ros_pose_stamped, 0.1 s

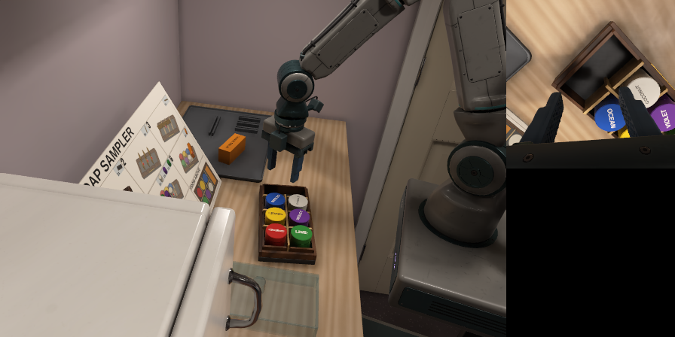R 457 31 953, 0 0 -100, -93 36 0, 57. Camera 286 813 1521, 24 -78 -58, -94 -34 7
pose: {position: {x: 0.4571, y: 0.0312, z: 0.9528}, orientation: {x: -0.565, y: 0.825, z: 0.000, w: 0.000}}
gripper: {position: 0.0574}

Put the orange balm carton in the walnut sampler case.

pose: {position: {x: 0.4982, y: -0.0009, z: 0.9580}, orientation: {x: -0.589, y: 0.808, z: 0.000, w: 0.000}}
